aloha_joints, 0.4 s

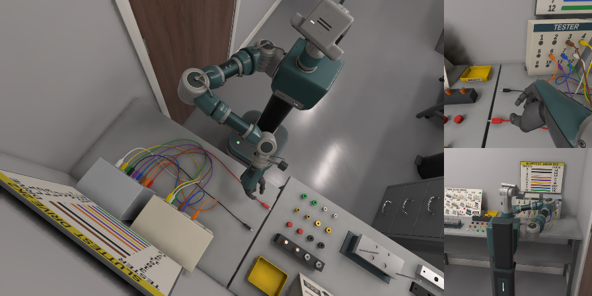R joints 104 23 -103 118 -133 70 -39, 518 116 92, 19 56 -81, 94 -34 -2, 9, tips 15 30 124, 15 64 125, 6 44 74, -10 41 66, -22 39 59. Torso joints 599. Base. Camera 704 -1 1003, -28 -11 -95, -55 84 6
[1.815, 0.401, -1.805, 2.063, -2.322, 1.218, -0.677, 0.09, 0.015, 0.030, 0.124, 0.015, 0.064, 0.125, 0.006, 0.044, 0.074, -0.010, 0.041, 0.066, -0.022, 0.039, 0.059, 0.599, 0.000, 0.000, 0.000]

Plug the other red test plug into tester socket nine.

[1.722, 0.395, -1.856, 2.007, -2.436, 0.962, -0.850, 0.09, 0.014, 0.030, 0.124, 0.015, 0.064, 0.125, 0.006, 0.043, 0.074, -0.010, 0.040, 0.065, -0.021, 0.039, 0.060, 0.598, 0.000, 0.000, 0.000]
